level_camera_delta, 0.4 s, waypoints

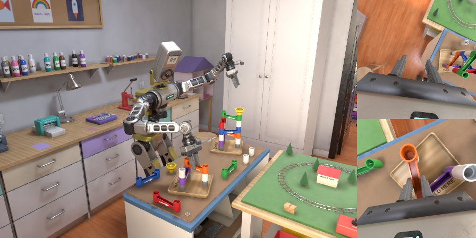R 77 677 1281, 24 94 -24, -70 0 -72, 21. L 416 398 1989, 37 93 -7, -40 9 -91, 50. Base. Camera 780, -1 31 95, 100 2 0

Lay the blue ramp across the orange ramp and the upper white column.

R499495499500500500517 L500500500500501500500
